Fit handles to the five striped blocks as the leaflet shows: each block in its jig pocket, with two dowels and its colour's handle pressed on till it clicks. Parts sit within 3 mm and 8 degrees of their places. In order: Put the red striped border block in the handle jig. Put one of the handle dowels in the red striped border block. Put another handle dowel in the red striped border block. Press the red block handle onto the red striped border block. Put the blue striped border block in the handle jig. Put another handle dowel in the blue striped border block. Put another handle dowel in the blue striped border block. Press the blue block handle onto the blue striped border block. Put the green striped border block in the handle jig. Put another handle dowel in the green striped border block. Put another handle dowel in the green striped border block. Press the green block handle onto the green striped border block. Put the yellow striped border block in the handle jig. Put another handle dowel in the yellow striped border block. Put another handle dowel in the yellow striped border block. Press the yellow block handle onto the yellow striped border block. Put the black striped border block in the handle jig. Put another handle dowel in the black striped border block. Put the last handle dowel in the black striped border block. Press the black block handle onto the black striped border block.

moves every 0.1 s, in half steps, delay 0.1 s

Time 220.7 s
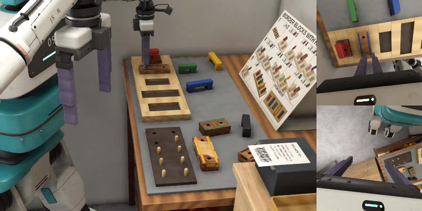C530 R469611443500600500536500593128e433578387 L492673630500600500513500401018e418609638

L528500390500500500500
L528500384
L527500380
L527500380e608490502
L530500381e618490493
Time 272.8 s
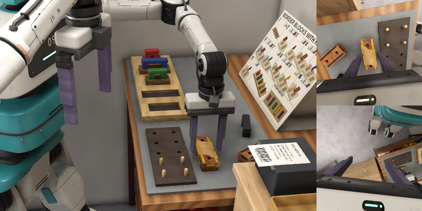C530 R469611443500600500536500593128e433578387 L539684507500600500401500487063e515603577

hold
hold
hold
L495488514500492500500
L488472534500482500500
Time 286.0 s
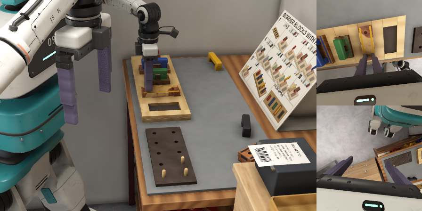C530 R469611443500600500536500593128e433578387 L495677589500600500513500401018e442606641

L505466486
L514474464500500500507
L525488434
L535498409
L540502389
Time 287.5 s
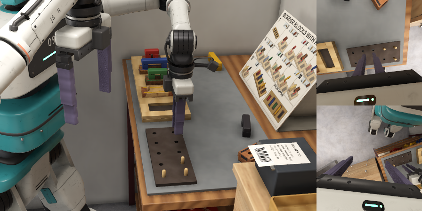C530 R469611443500600500536500593128e433578387 L519672511499600501513501401025e512596588

L518530425
L512528456
L508520482
L503510495
hold
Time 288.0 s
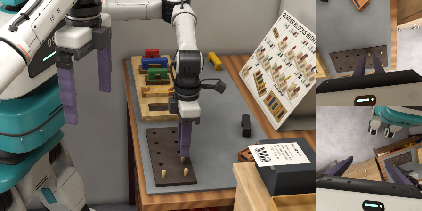C530 R469611443500600500536500593128e433578387 L522678496499600500513501401025e516599570

hold
hold
hold
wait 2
L500512500
L500524500
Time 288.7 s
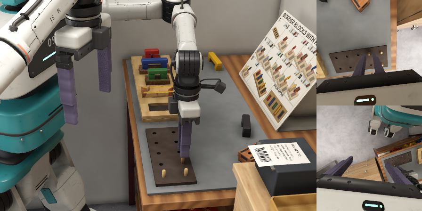C530 R469611443500600500536500593128e433578387 L522678496500600500513500401025e516599570

L500530500
L500526500500500500474
L500518500
L500510500
hold
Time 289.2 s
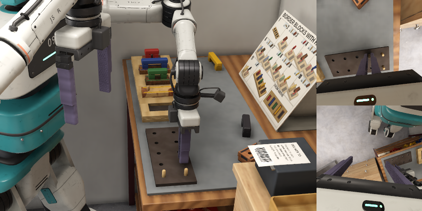C530 R469611443500600500536500593128e433578387 L522685496500600500513500401009e516602570

hold
hold
L500488500
L499470502
L500444506
L499424519
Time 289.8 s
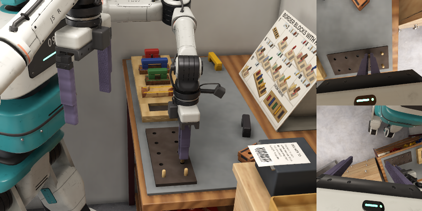C530 R469611443500600500536500593128e433578387 L522680497500600500513500401008e516601570

L497424546
L496436573
L496460600
L495484619e462492611
L494496625
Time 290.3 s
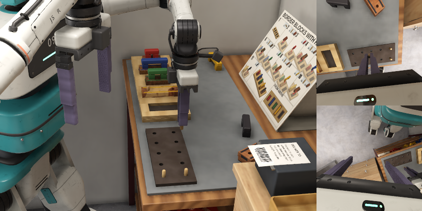C530 R469611443500600500536500593128e433578387 L521664515500600499513499401008e512594587

L493500628
L493502628
L495502627
L495502627
L495502627
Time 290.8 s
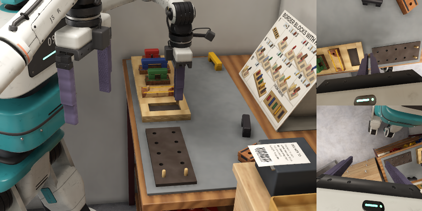C530 R469611443500600500536500593128e433578387 L519664550500600499513499401008e494597618

L495500627
L494502625
L494510617
L495520602e424518527
L498522573e448516515
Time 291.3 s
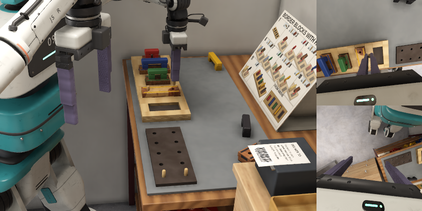C530 R469611443500600500536500593128e433578387 L518665584500600499513499401008e466602636

L499520544e469512508
L501512520
hold
hold
hold
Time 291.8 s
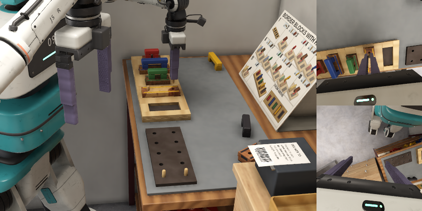C530 R469611443500600500536500593128e433578387 L517669592500600500513500401008e458605638

hold
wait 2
L500514500
L500528500
L500528500
L500524500
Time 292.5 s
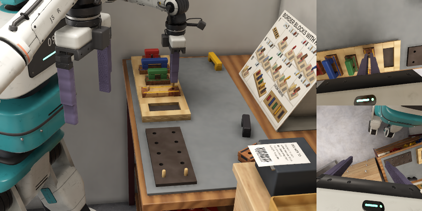C530 R469611443500600500536500593128e433578387 L517673592499600500513500401008e459605638

L500520500
L500518500
L500516500
L500512500
L500506500
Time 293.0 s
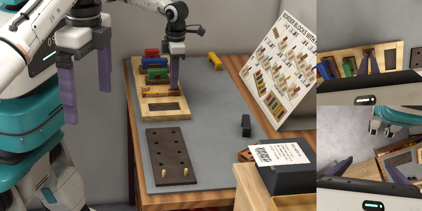C530 R469611443500600500536500593128e433578387 L517678592499600500513500401008e459604638

L500502500
hold
hold
L500502500500500500514
L500502500500500500510
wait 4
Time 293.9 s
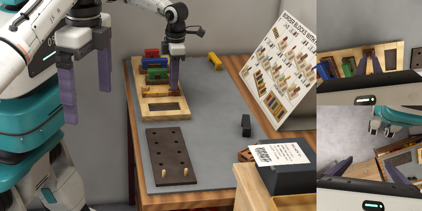C530 R469611443500600500536500593128e433578387 L517678592500600500513500401018e459604638

L500492500
L500480500
L500464500
L500450500
L503454505
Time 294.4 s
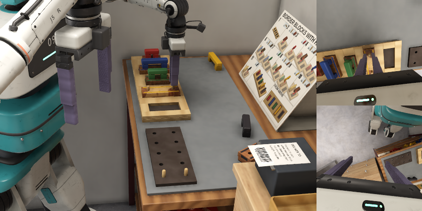C530 R469611443500600500536500593128e433578387 L517674592500600500513500401018e458604638

L508474515501500498500
L521490536501500496540
L537496559500498494540
L549500579502496491540e488508501
L559500595502496491540e492508502
